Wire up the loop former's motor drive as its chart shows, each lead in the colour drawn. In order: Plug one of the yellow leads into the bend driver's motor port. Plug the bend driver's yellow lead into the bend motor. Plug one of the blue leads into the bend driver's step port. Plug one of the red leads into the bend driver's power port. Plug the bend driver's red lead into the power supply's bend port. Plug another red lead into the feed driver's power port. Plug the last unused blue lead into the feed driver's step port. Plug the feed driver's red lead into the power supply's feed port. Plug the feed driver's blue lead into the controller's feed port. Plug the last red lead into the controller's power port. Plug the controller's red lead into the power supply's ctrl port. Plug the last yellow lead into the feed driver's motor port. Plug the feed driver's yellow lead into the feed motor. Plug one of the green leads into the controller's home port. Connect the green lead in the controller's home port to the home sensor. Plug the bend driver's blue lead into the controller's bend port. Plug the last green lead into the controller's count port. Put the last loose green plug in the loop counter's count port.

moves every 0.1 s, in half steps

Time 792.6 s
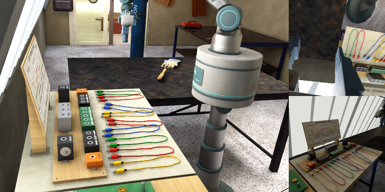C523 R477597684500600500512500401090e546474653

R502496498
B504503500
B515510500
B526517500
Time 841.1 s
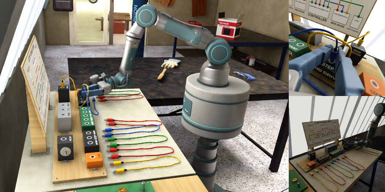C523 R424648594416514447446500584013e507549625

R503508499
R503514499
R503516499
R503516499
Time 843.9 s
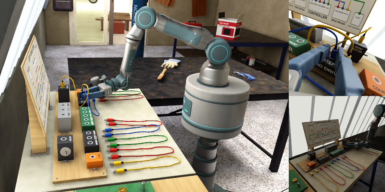C523 R426651595416514447446500584020e507551626

R544492528504496500500
R550492529509490504500
R549492528515484507503
R542492522524474511500
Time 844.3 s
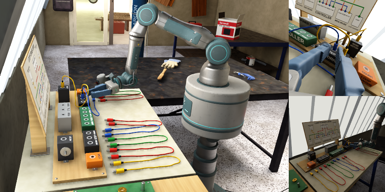C523 R436650601420516443441492580020e509548634

R533494516533464516500
R527494513539458522500
R524494513543456525500
R524494512544456526500
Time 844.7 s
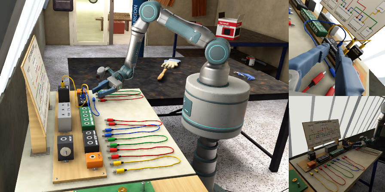C523 R442649605436524427425463554023e513544642

R523494512544456525500
R523496513543456526500
R522496515542456527500
R523498513542454524500
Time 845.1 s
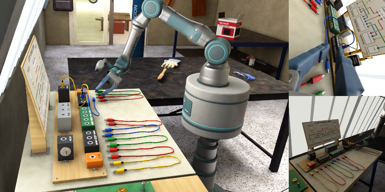C523 R446649608455539419424436512023e516540645

R521496512541454526500
R519498512540454527500
R518500514540454526500
R517500512540452525500
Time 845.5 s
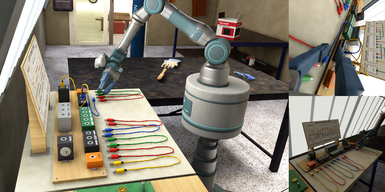C523 R450649611474557422442426466023e519535643

R517502510540452524500
R515502510538450522500
R516504510536450521500
R512504510535448521500
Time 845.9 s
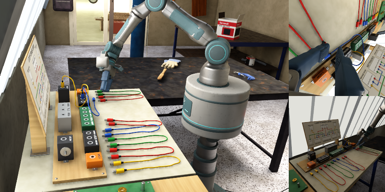C523 R453650614489575434475434429023e520530639

R512506507534448520500
R511510504533448517500
R508514504531452516500
R504518502523460513500
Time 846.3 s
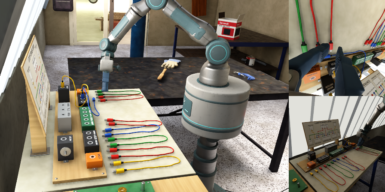C523 R455653616500588453515453413023e520528632

R504520499517470508500
R505516497511482504500
R505508497505490503500
R505502497502496501500
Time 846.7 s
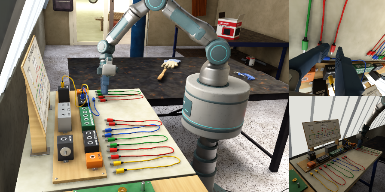C523 R455657616503592461531462413023e519529629

hold
hold
hold
R502508494502500501500
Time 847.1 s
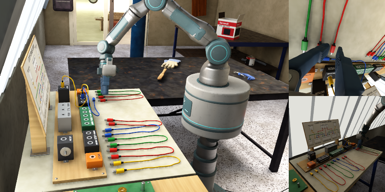C523 R455657616503592461531462413023e518529629

R499520489
R500526485
R502526488
R504522489
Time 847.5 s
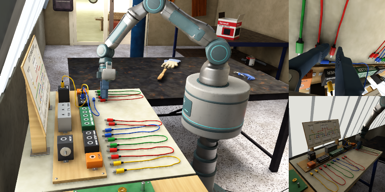C523 R455663613503592462531463413023e516532628

R503516490501500503494
R502512494
R501508496
R501506498
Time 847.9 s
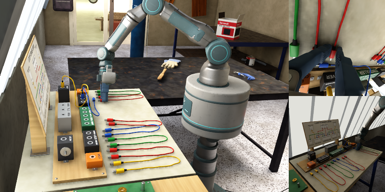C523 R455666612502593462532463412017e515534627

R501504498
hold
R501504496498500499484
hold
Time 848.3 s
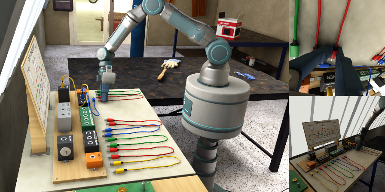C523 R455666612503593463531464412013e515534627

hold
R503502499
hold
hold
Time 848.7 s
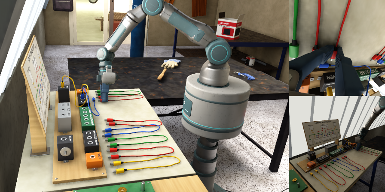C523 R455666612503592462531463413011e515535627

R503496499
R503488499502498501500
R503474497506492500500
R503462497511486499500
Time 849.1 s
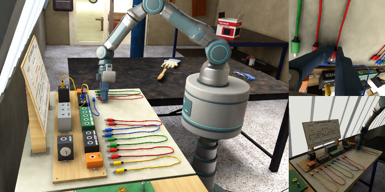C523 R455663612504593465535465413011e516533626

R504462495518472496500
R505466491527458496500
R504470486536450495500
R504472481542446495500
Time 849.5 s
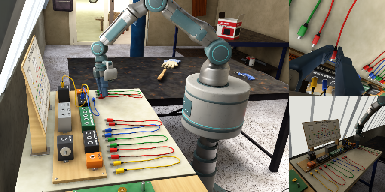C523 R456656610515598488560482422011e517529617

R502474477546444494500
R500476473546444496500
R500478470548446496500
R497478467549448498500
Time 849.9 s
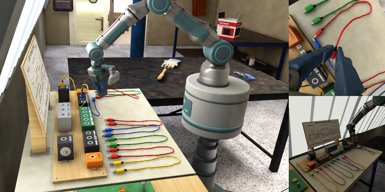C523 R455652604514595529587502450011e518529601

R495478463549448500500
R494478463550448501500
R493478462551448502500
R492478463550448504500
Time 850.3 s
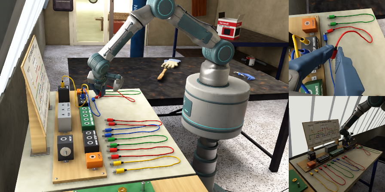C523 R453647596495577563598514490011e521532583

R488480462549448508500
R487482462550448508500
R485482465549448509500
R483484468548448511500
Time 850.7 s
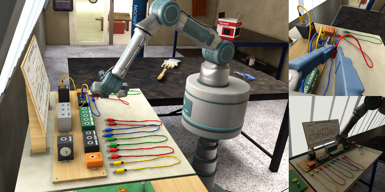C523 R450644587463549579593516534011e525537568

R480484469545448511500
R478486473543446512500
R476488482538446511500
R472492490534450512500
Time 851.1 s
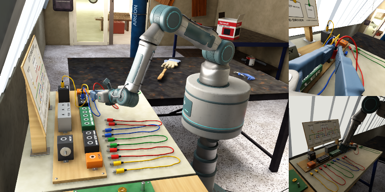C523 R444641581430521568571506571011e526543561

R464496504525460508500
R458502514515472506500
R456504523508484503500
R460504527504492502500
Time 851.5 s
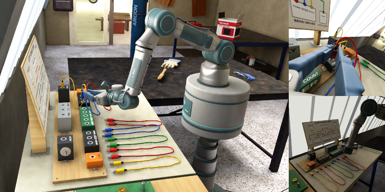C523 R435642584418511556557500582011e521547565

R471502522501496502500
R485500513
R495498507
R500498504
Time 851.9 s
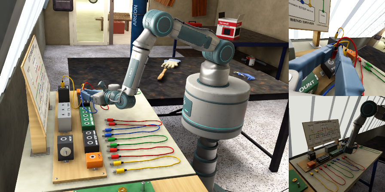C523 R432643587417510555555500583011e519549568

hold
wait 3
R500496504
hold
hold
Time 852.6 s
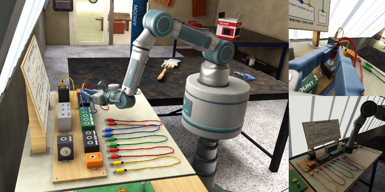C523 R431643587417510555556500583011e518549569

R502498503
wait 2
R499506503
R498516504498500501500
R496516505
